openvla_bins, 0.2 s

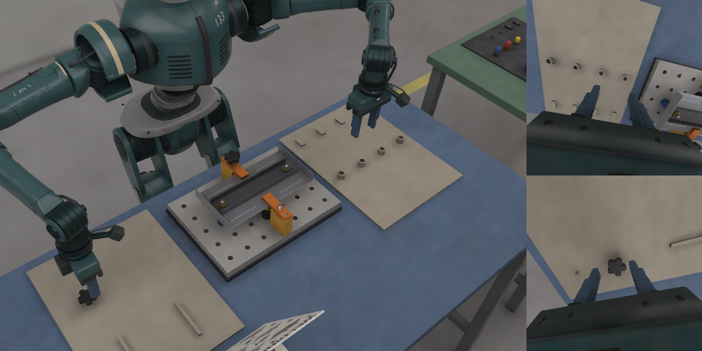R -377 230 1221, -3 69 73, 59 60 -54, 52. L 256 -122 1442, -3 69 72, -78 43 -45, 50. Base. Camera 1971, 3 -69 -72

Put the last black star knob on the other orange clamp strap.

123 138 129 129 127 127 121 128 128 128 128 128 128 117 128 128 128
